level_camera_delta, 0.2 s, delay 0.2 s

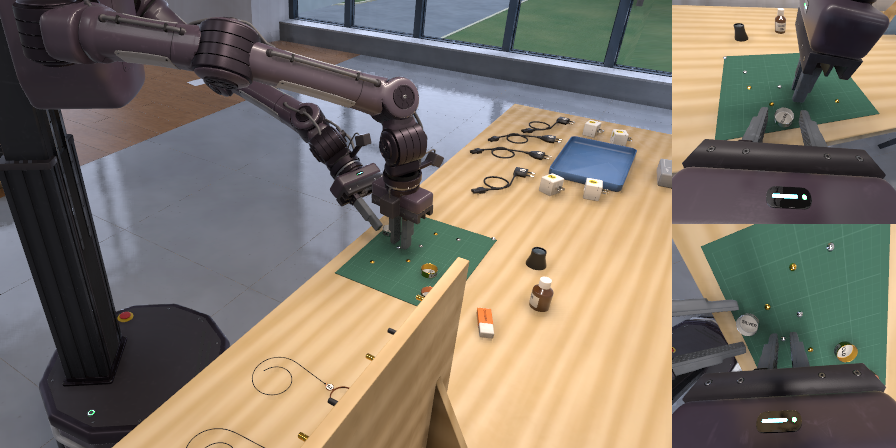R 135 581 901, 6 100 7, 70 1 -71, 16. L 110 573 965, 58 50 -64, -74 0 -67, 45. Camera 602, 1 52 85, 100 -1 0

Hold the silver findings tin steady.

R505509503492500507500 L502508496500500500500
